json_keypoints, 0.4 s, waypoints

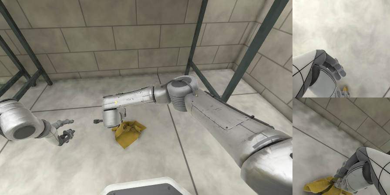R 635 95 116, 9 -2 -100, 98 -19 10, 0, tips 17 44 135, 26 58 136, 8 52 136, -11 47 60. L 525 308 252, 79 -36 -50, 46 -20 87, 35, tips 14 -25 134, 26 -76 136, 7 -76 135, -11 -43 71. Base. Camera 133 -9 779, 72 -9 -69, -12 -99 0
{"right": {"points": [623.8, 97.3, 235.0, 625.2, 97.1, 114.6, 644.8, 93.3, 116.5], "thumb": [17.3, 43.6, 135.1], "index": [26.1, 57.5, 136.5], "middle": [7.8, 52.5, 135.8], "ring": [-10.8, 46.8, 60.2]}, "left": {"points": [430.1, 351.2, 311.8, 537.2, 302.6, 275.5, 512.1, 313.8, 227.9], "thumb": [14.4, -24.9, 134.1], "index": [25.8, -75.9, 135.7], "middle": [7.2, -76.3, 135.0], "ring": [-10.8, -43.3, 71.5]}, "base": [0.0, 0.0, 0.000]}

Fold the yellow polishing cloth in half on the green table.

{"right": {"points": [595.2, 70.0, 285.4, 591.8, 70.5, 165.0, 611.5, 67.5, 166.1], "thumb": [20.1, 69.6, 123.7], "index": [22.1, 43.0, 130.4], "middle": [5.1, 40.7, 128.8], "ring": [-10.8, 46.9, 60.2]}, "left": {"points": [430.2, 351.1, 311.7, 537.4, 302.5, 275.7, 512.1, 313.8, 227.6], "thumb": [14.3, -23.4, 134.3], "index": [25.7, -76.6, 135.8], "middle": [7.3, -76.8, 135.0], "ring": [-10.7, -43.1, 71.0]}, "base": [-0.2, 0.0, 0.000]}
